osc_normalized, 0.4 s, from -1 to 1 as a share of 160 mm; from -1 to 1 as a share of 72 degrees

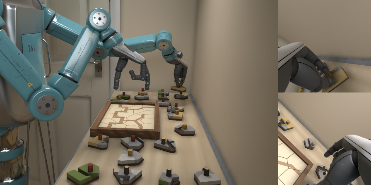R 446 -78 181, 0 0 -100, 100 -5 0, 58, tips 15 -5 124, 16 93 125, 6 44 74. L 671 300 109, 0 0 -100, -73 -69 0, 1, tips 15 -35 125, 16 -59 125, 6 -44 70. Base. Camera 418 -948 377, 5 97 -24, 100 -5 2

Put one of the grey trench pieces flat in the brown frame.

[0.190, -0.310, -0.093, -0.001, 0.002, -0.163, 0.30, 0.001, 0.081, 0.003, 0.000, -0.084, 0.001, 0.000, 0.000, 0.000, -0.373, -0.394, 0.028, 0.002, 0.001, -0.125, 0.99, 0.000, 0.000, 0.000, 0.000, 0.000, 0.000, 0.000, 0.000, 0.000, 0.000, 0.000, 0.000]
